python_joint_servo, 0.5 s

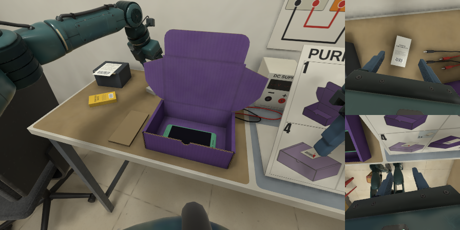R joints 124 66 -90 130 121 -104 68, 295 -245 161, 0 0 -100, 0 -100 0, 50. L joints 101 23 -95 54 99 -71 1, 678 148 102, 36 -21 -91, -50 -86 1, 89. Torso joints 279. Base. Head 7 41. Camera 113 10 365, 75 9 -66, 12 -99 0
right.servo_j([2.165, 1.158, -1.572, 2.268, 2.110, -1.822, 1.180])
right.gripper.move(0.050)
left.servo_j([1.767, 0.396, -1.662, 0.942, 1.723, -1.237, 0.018])
left.gripper.move(0.089)
torso.move(0.279)
base.move(0.000, 0.000, 0.000)
head.move(0.119, 0.720)

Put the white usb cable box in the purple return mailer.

left.servo_j([1.722, 0.413, -1.661, 0.966, 1.703, -1.197, 0.008])
left.gripper.move(0.083)
